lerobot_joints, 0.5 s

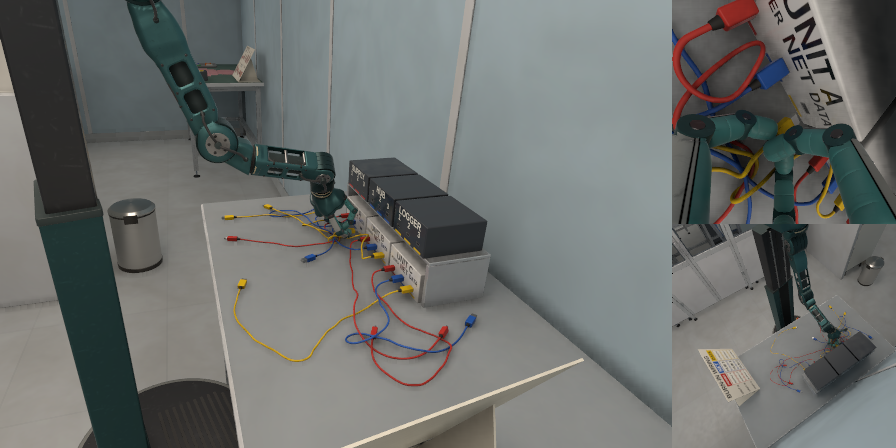R joints 13 14 65 35 -70 37, 555 -52 26, 58 -14 -80, 22 -92 32, 13, tips 0 -16 139, -9 -5 127, -16 9 139. Torso joints 827. Base. Camera -112 -1034 596, 48 77 -42, 85 -52 3
{"j1.pos": 13.2, "j2.pos": 14.1, "j3.pos": 64.8, "j4.pos": 34.8, "j5.pos": -70.2, "j6.pos": 37.5, "grip.pos": 9, "thumb_x.pos": 0.0, "thumb_y.pos": -15.7, "thumb_z.pos": 138.6, "index_x.pos": -8.7, "index_y.pos": -5.0, "index_z.pos": 126.5, "middle_x.pos": -16.4, "middle_y.pos": 9.5, "middle_z.pos": 139.1, "t1.pos": 827.2, "forward.pos": 0.0, "left.pos": 0.0, "turn_left.pos": 0.0}

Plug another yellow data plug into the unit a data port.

{"j1.pos": 13.0, "j2.pos": 17.2, "j3.pos": 60.1, "j4.pos": 35.1, "j5.pos": -69.1, "j6.pos": 36.3, "grip.pos": 0, "thumb_x.pos": 0.0, "thumb_y.pos": -0.8, "thumb_z.pos": 127.6, "index_x.pos": -9.5, "index_y.pos": -5.9, "index_z.pos": 125.7, "middle_x.pos": 3.7, "middle_y.pos": -2.6, "middle_z.pos": 123.0, "t1.pos": 827.2, "forward.pos": 0.1, "left.pos": 0.0, "turn_left.pos": 0.0}
